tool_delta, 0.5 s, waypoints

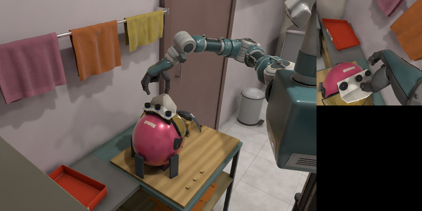R -6 471 946, -1 100 0, -100 -1 -3, 60, tips 15 8 124, 24 81 125, 6 85 125, -10 40 67, -22 39 60. Base. Camera 1639, 0 50 87, 100 0 0

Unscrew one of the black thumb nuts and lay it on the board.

R494496529500500500476t500513500i500490500m500486500r500500500l500500500 B500500500
